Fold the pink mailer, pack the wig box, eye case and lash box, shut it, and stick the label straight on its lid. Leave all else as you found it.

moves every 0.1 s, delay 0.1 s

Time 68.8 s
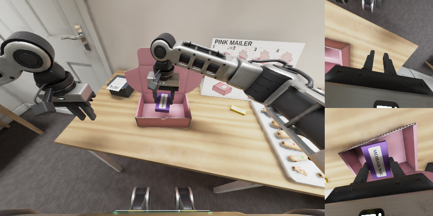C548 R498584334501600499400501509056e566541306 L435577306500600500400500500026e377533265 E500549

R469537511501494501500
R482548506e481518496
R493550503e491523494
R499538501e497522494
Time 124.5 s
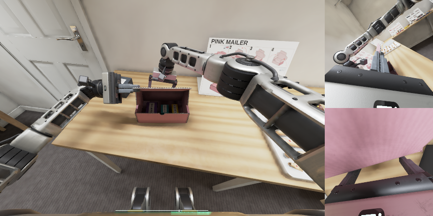C548 R496598365481598496402481500110e546537307 L479559326597484482500574433002e399577269 E500549

hold
L500502500508500500500
L500504499518500500500
L500506498525500500500
L500509497529500499500
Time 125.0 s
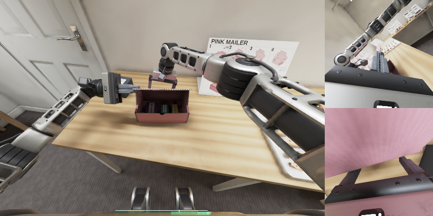C548 R496598365481598497402481500110e546537307 L478560325597486480500582443002e400577270 E500549

L500510497531500499500
L500511498532500500500
L500511500532500500500
L500512501532499500500
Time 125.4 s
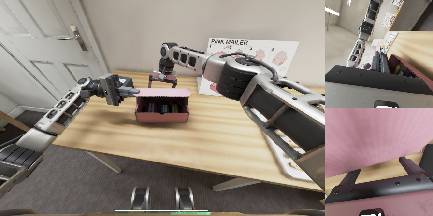C548 R496598365481598497402481500110e546537307 L478564324597496476500598482002e402578270 E500549

L500512502532500500500
L500511503532500500500e501501500
L500511505531500500500
L500510506531500500500
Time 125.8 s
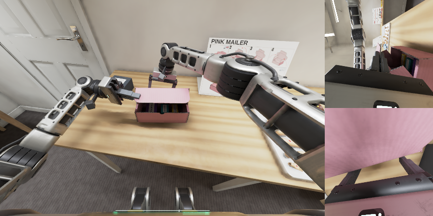C548 R496598366481598497402481501110e546537307 L478569324597507477500596527002e403580270 E500549

L500510507532500500500
L500509508532500500500
L500507508528500500500
L500506507523500500500
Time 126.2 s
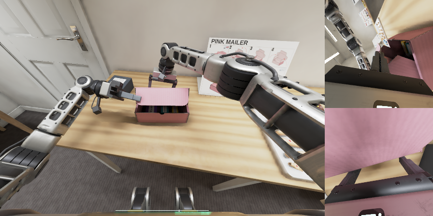C548 R496598365481598497402481500110e546537307 L478573327597516482500574567002e405581270 E500549

L500502503510499500500
L500497499493499500500
L500494495481499500500
L500492493474499500500e495495501
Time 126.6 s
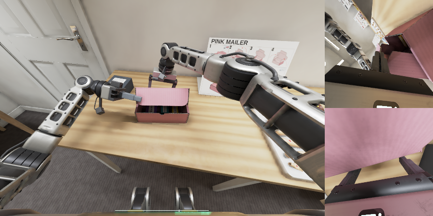C548 R496598365481598497402481500110e546537307 L478574328597518484500565576002e405581269 E500549

L500492493472500500500
L499494492473500500500
L500496492476500500500
L500497493478500500540
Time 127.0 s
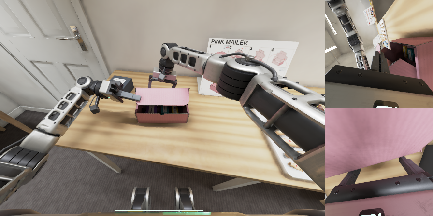C548 R496598365481598496402481500110e546537307 L478571324597511479500589545002e403580269 E500549

L497498495484500500540
L493499498491500500540
L483498499496500500513
L472499500499500500540
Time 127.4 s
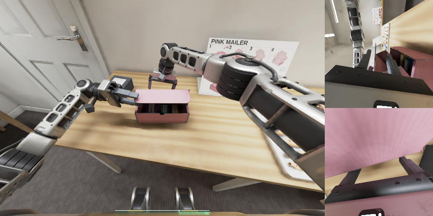C548 R496598365481598496402481500110e546537307 L477570322597505477500598522046e402580268 E500549

L476499501509501500540
L489498501521502502519
L498496502527502503500
L500495502529502502500
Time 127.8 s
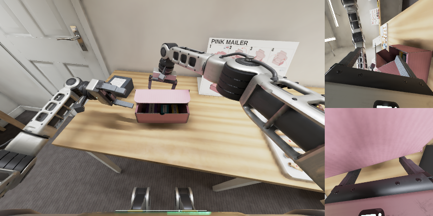C548 R496598365481598496402481500110e546537307 L468570322597510477499594535099e399578267 E500549

L500496502529502502500e497496502
L500496502529502502500
L500496503529502503500
L500495503528502503500
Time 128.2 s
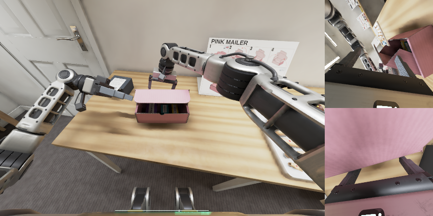C548 R496598365481598496402481500110e546537307 L468568323596523481498570572099e398577267 E500549

L500495503528502502500
L501496503528502502500
L502495503528502502500
L504495504528502502500
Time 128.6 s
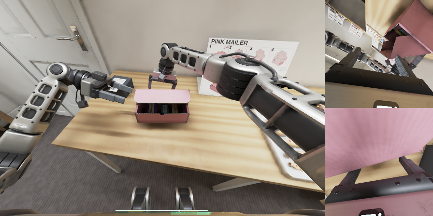C548 R496598365481598496402481500110e546537307 L468566325594533491498533594099e397576267 E500549

L515497503524501502500
L530499502517501501500
L541503501509501501500
L547505501
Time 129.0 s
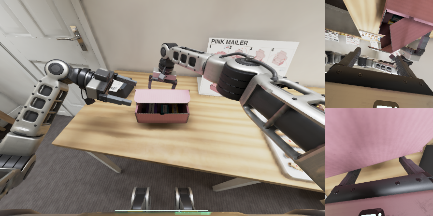C548 R496598365481598496402481500110e546537307 L475565326593537501500498600099e400579267 E500549

L535504500
L514502499
hold
hold
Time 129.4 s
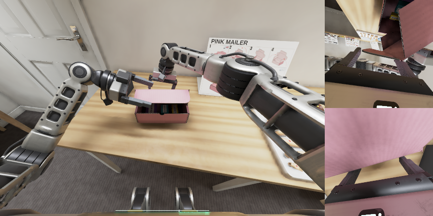C548 R496598365481598496402481500110e545537307 L489566326593538501500495600099e406581271 E500549

L499506505495500500500
L499512508491500500500
L499513507497500500500
L500512505507500500500
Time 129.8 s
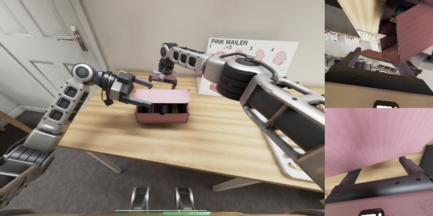C548 R496598365481598496402481500110e546537307 L489569328593538499500502600099e407581272 E500549

L500513505513500500500
L500514506515500500500
L500516508513500500500
L500518511510499500500
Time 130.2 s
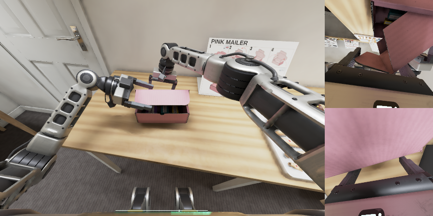C548 R496598365481598497402481500110e546537307 L489574330593537505501486599099e408584269 E500549

L500518513506499501500
L500519515
L500519517497500502500
L500519517493500502500
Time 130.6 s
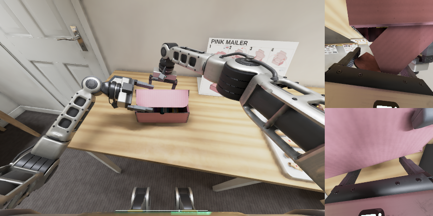C548 R496598366481598497402481501110e546537307 L489579335593535510500473596101e410586268 E500549

L500517510490499502500
L500515502487500502500
L500515498484500502500
L500518496480500503500
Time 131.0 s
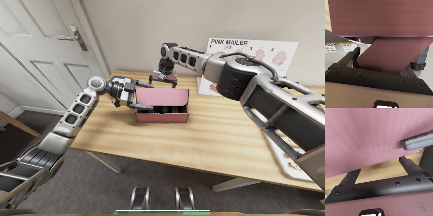C548 R496598366481598497402481501110e546537307 L489583340594534508500478598103e412585271 E500549

L500519490479500504500
L500521485479501504500
L500521485475501505500
L500520489471502506500
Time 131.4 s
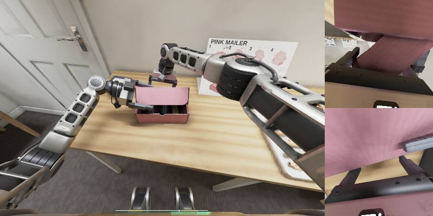C548 R496598365481598497402481500110e546538308 L489581338594533505499488599107e412585272 E500549

L501510494480502505500
L501489503497501502500
L500488512505500501500
L500496520506500501500
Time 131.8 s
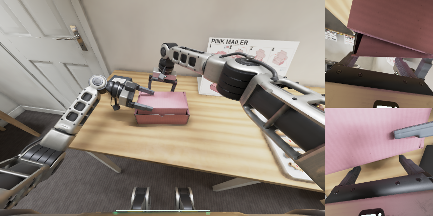C548 R496598365481598496402481500110e546537307 L489583336593537498500505600099e412584273 E500549

L500509516507500501500
L498519511510498501500
L497521508511497501500
L498515508510497500500
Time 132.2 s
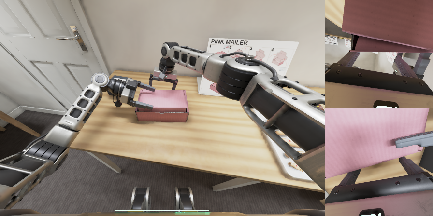C548 R497598367481598499402481502110e545537307 L489586340593537499503495600103e414583275 E500549

L498507508507497500505
hold
hold
hold
